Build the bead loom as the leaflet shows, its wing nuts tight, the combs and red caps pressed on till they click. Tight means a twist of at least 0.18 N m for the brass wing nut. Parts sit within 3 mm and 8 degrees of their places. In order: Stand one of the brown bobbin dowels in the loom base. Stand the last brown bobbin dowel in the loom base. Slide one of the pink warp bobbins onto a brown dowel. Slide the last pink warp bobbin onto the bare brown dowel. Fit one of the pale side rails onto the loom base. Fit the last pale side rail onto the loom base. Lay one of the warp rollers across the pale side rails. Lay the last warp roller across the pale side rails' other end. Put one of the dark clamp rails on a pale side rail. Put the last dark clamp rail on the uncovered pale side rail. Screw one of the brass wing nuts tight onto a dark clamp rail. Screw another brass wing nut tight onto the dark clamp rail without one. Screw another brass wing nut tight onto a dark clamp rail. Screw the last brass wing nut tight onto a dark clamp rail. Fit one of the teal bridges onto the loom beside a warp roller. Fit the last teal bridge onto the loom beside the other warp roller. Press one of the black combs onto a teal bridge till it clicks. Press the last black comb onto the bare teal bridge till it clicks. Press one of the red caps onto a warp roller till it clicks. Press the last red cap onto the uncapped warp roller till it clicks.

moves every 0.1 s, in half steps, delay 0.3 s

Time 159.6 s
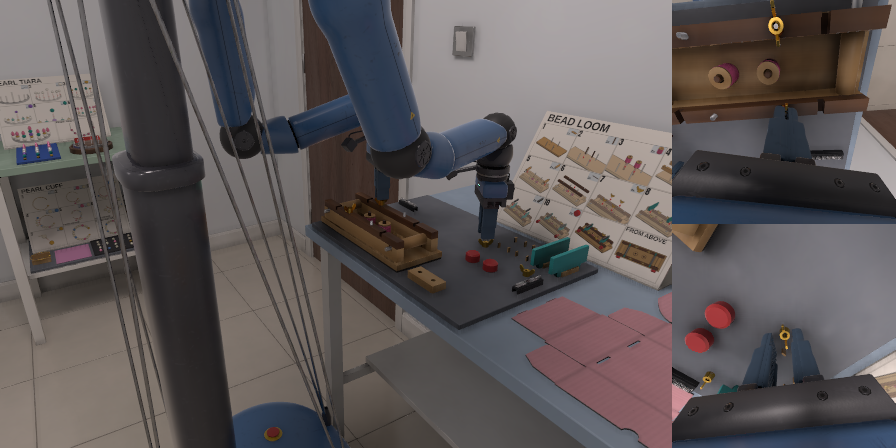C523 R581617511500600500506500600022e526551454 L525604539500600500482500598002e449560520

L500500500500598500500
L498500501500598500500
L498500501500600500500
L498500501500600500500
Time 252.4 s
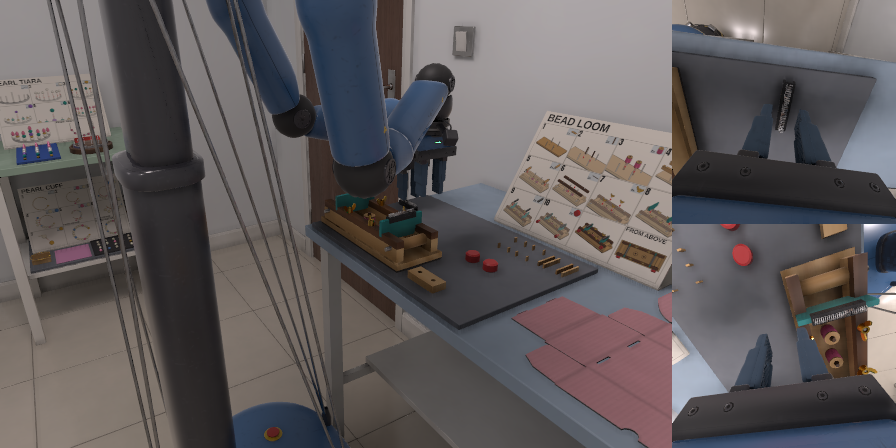C523 R549592513500600500411500454032e511557447 L546616574500600500589500546029e475553536

hold
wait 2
L499514503500498500500
L499528503
L499530503
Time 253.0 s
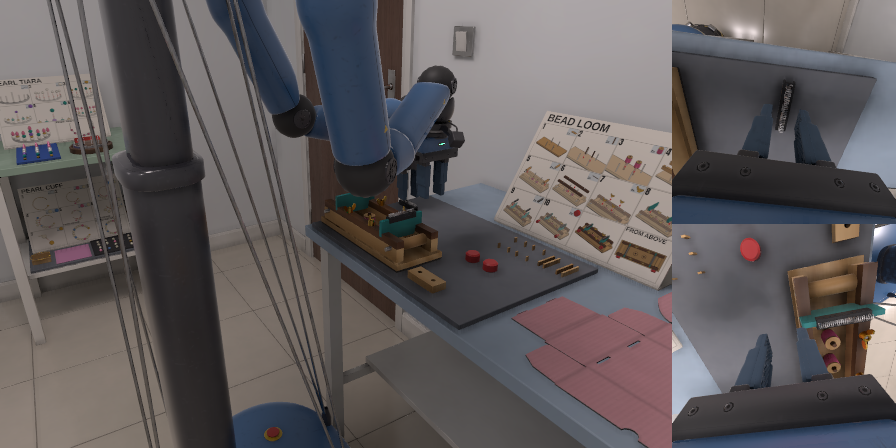C523 R550593513500600500414500450032e511557447 L546616574500600500589500546029e475553536

L500526500
L500516500
hold
hold
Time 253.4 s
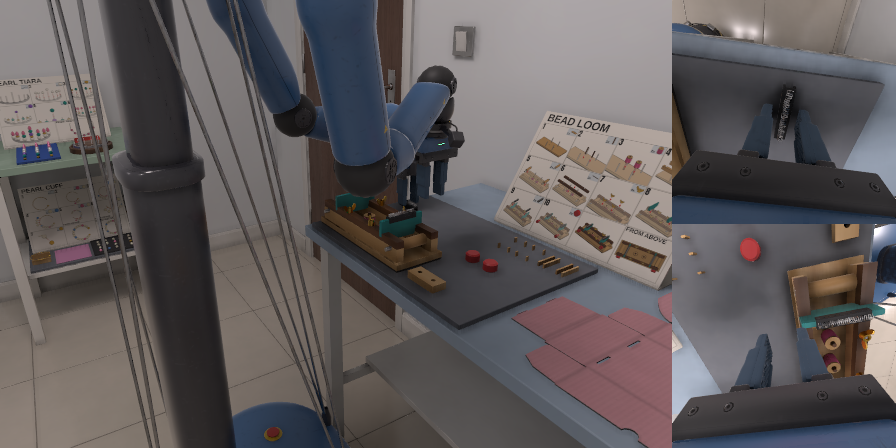C523 R550593513500600500414500450032e511557447 L546621574500600500589500546029e476552536

L497500499500500500471
hold
hold
hold
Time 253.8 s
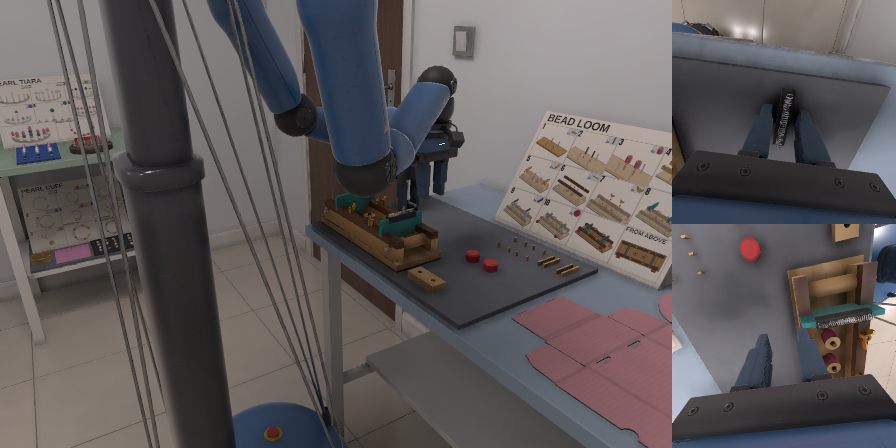C523 R550593513500600500414500450032e511557447 L546623574500600500589500546029e476552537

hold
hold
hold
hold
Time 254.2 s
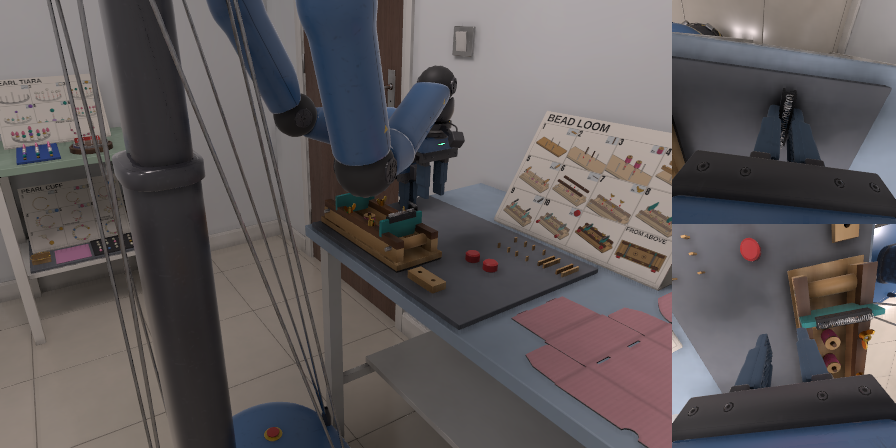C523 R550593513500600500414500450032e511557447 L546623574500600500589500546014e476552536

L499476498500498500500
L496452495500494500500
L488438488500484500500
L478434482500472500500
L473444477498466501500
L473460475498464501500
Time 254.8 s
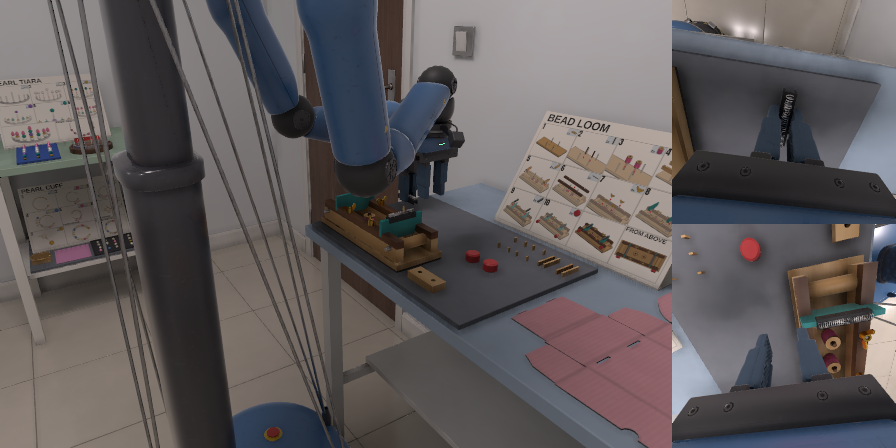C523 R550593513500600500414500450032e511557447 L545616573500600500587499550014e475553536

L470470475499462503500
L470476475501462502500
L472480474500464500500
L470484475498464501500
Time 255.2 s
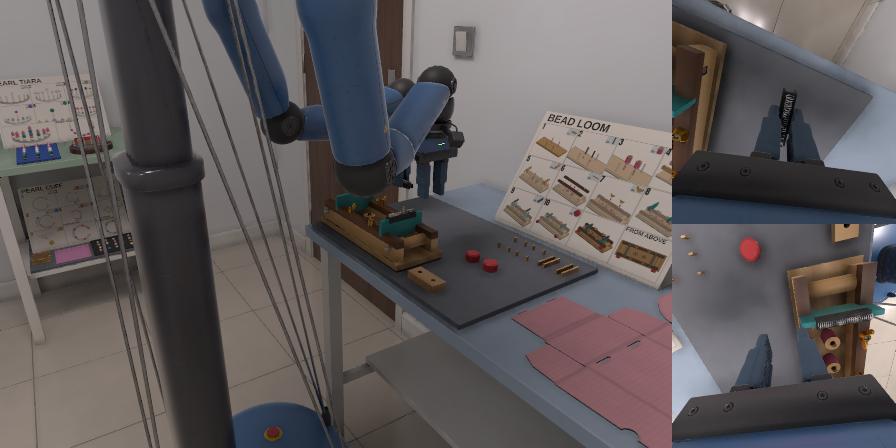C523 R550593513500600500414500450032e511557447 L538604568500600500568500573014e468556531

L471488476498464501500
L471488476500464500500
L472490474500464500500
L472492474500462500500
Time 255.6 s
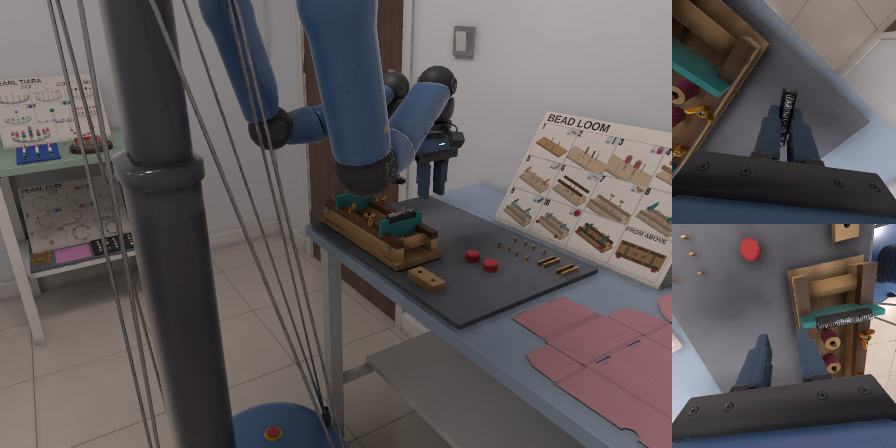C523 R550593513500600500414500450032e511557447 L532601562500600500545500589014e461558528

L471492476500462500500
L471492476500464500500
L470492475498464501500
L470492475498464501500
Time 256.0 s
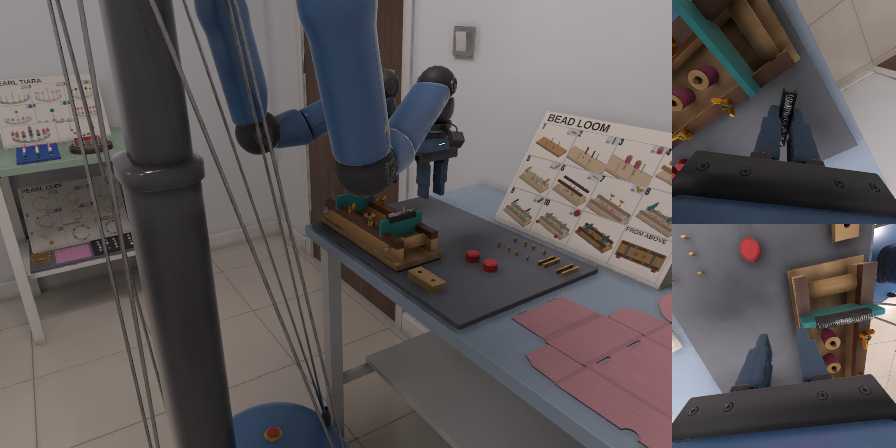C523 R550593513500600500414500450032e511557447 L526599557500600501517499599014e455559524

L470494475500464500500
L473496475500464500500
L473496475500464500500
L470496475500462500500
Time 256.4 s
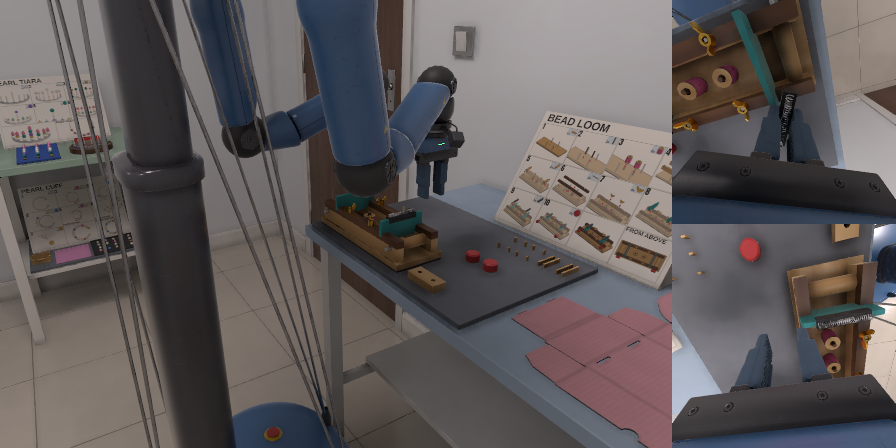C523 R550593513500600500414500450032e511557447 L520597552500600500493500600014e450560522

L471498476500464500500
L474502479498468501500
L481510483498476501500
L488514488500484500500
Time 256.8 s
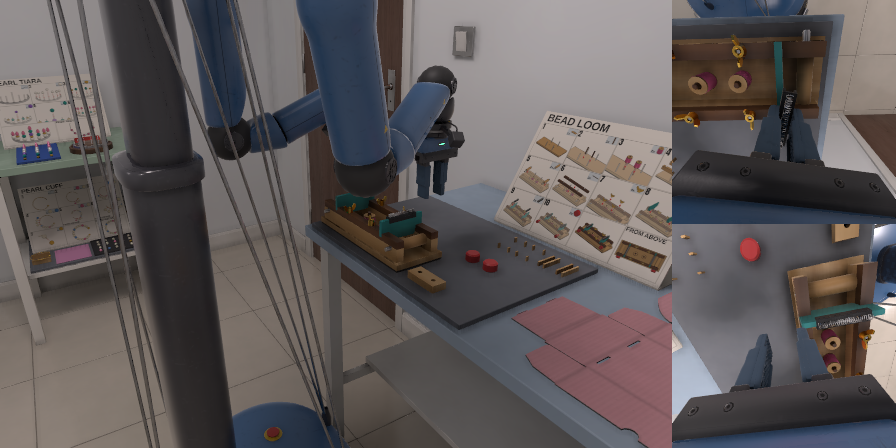C523 R550593513500600500414500450032e511557447 L513596546500600501465499594014e442560518

hold
L499502498
hold
hold
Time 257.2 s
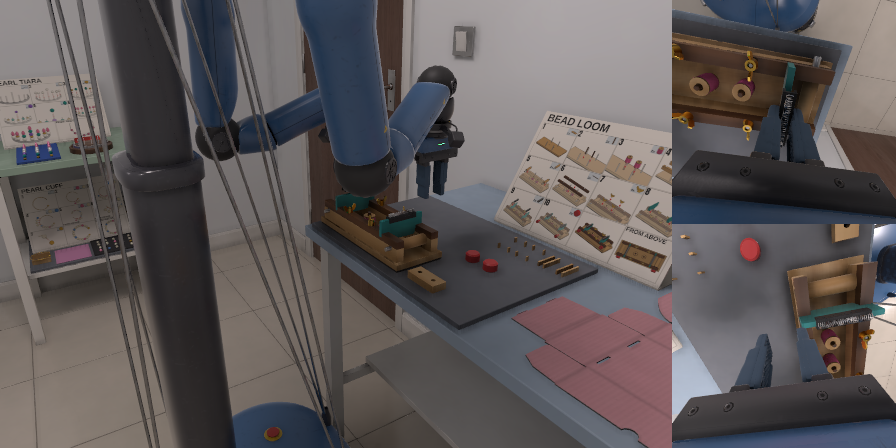C523 R550593513500600500414500450032e511557447 L510599543500600500450500587014e437560516

hold
hold
L498500501
hold
L500500500
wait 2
L500506500500498500500
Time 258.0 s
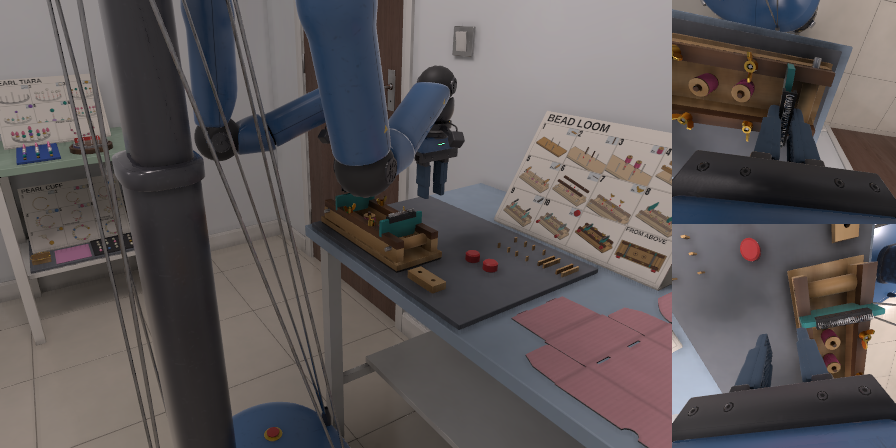C523 R550593513500600500414500450032e511557447 L510599543500600500450500587014e437560516

L499514498
L499514498
L500510500
L500506500
hold
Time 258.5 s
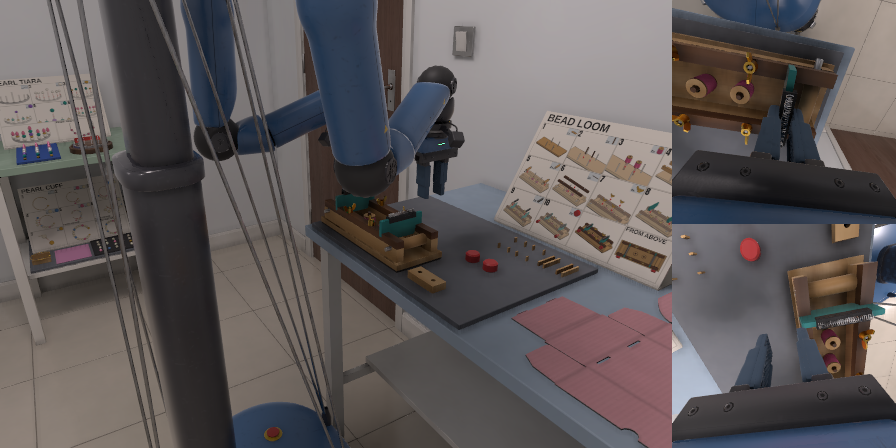C523 R550593513500600500414500450032e511557447 L510601543500600500449500586014e436560516

hold
L500506500
L500514500
L500518500
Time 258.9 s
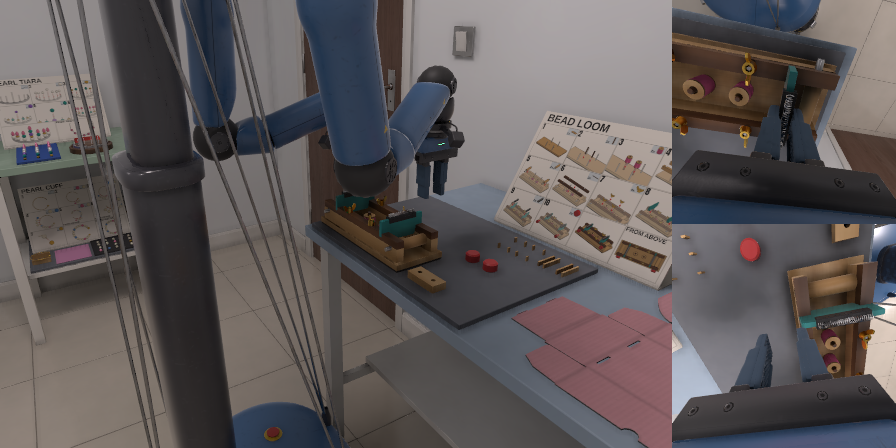C523 R550593513500600500414500450032e511557447 L510602543500600500449500586014e436560516

L500524500
L500524500
hold
L500516500
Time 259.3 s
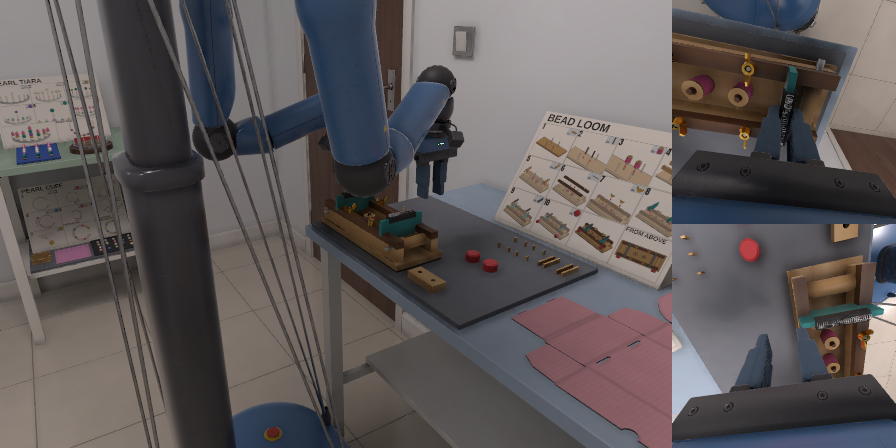C523 R549593513500600500414500450032e511557447 L510602543500600501449500586014e436559516

L500508500
hold
L500506500
hold
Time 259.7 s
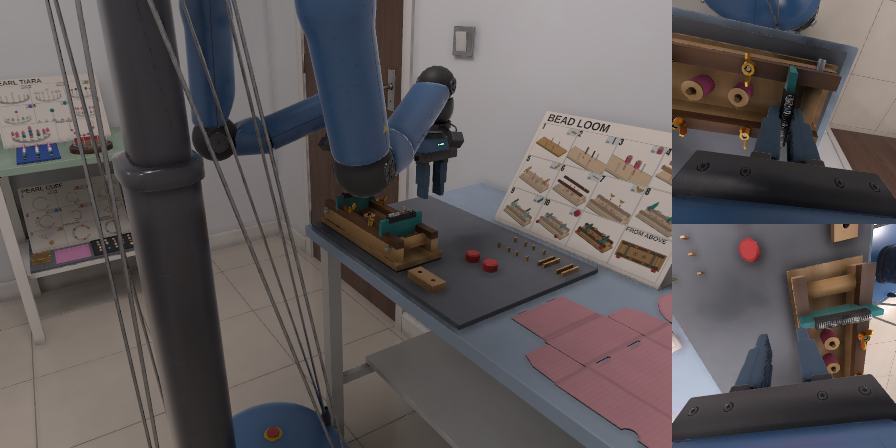C523 R550593513500600500414500450032e511557447 L510603543500600501449500586014e436560516

hold
L500498500
L500492500
L501490502
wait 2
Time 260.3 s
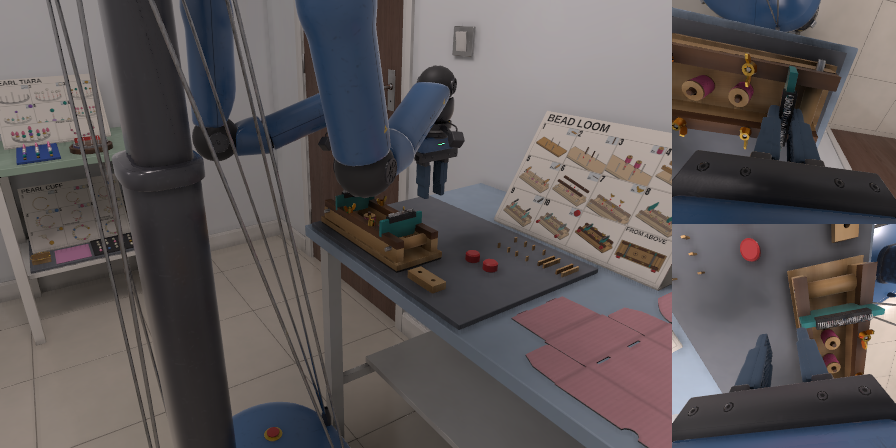C523 R550593513500600500414500450032e511557447 L510602543500600500449500586014e436560516

hold
L500506500
L500512500500500500515
hold
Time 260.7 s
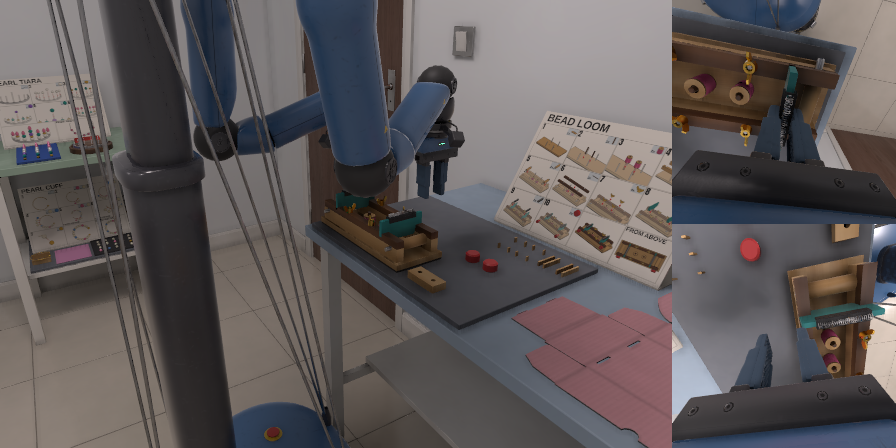C523 R550593513500600500414500450032e511557447 L510601543500600500449500586014e436560516

hold
hold
L500500500
hold
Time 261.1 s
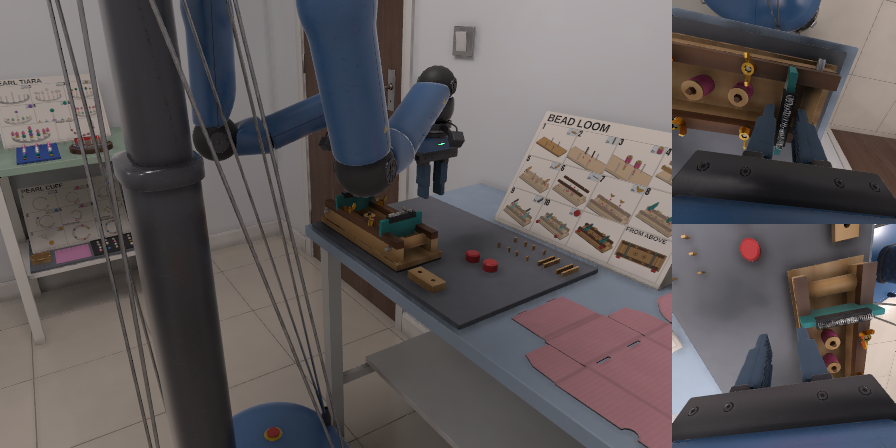C523 R550593513500600500414500450032e511557447 L510603543500600500449500586029e436560516

L500496500
L496480502
L495462507500500500513
L485450525501500497500
L477450540504500494500
